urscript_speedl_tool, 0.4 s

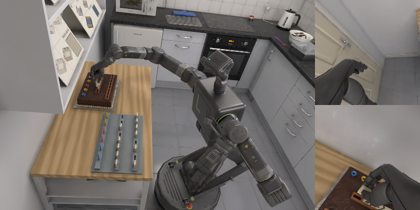R -273 846 1183, -3 98 -21, -100 -3 -1, 3, tips 15 38 124, 23 57 125, 6 55 126, -10 42 56, -22 42 51. L 252 741 492, 0 100 1, 75 0 66, 96, tips 15 12 123, 21 -106 124, 4 -106 125, -13 -107 122, -28 -104 102. Base. Camera 999, 8 64 76, 99 -12 0

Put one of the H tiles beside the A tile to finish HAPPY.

speedl(in_tool([-0.004, 0.000, 0.031, 0.00, 0.01, -0.07]), a=5) # right
rq_move(255) # right
set_thumb([0.000, 0.000, 0.000]) # right
set_index([0.000, 0.000, 0.000]) # right
set_middle([0.000, 0.000, 0.000]) # right
set_ring([0.000, 0.000, 0.000]) # right
set_little([0.000, 0.000, 0.000]) # right
speedl(in_tool([-0.001, 0.000, 0.000, 0.00, 0.00, 0.00]), a=5) # left
rq_move(0) # left
set_thumb([0.000, 0.000, 0.000]) # left
set_index([0.000, 0.000, 0.000]) # left
set_middle([0.000, 0.000, 0.000]) # left
set_ring([0.000, 0.000, 0.000]) # left
set_little([0.000, 0.000, 0.000]) # left
set_base([0.000, 0.000, 0.000])
